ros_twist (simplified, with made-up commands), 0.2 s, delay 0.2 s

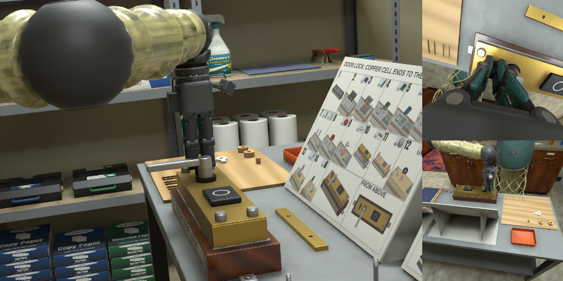R 618 -117 114, 0 1 -100, 8 -100 -1, 11. Camera 510 -1206 381, 12 97 -21, 99 -14 -8

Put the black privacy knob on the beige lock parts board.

twist: {linear: {x: -0.004, y: 0.000, z: 0.040}, angular: {x: 0.00, y: 0.00, z: 0.00}}
gripper: {position: 0.000}
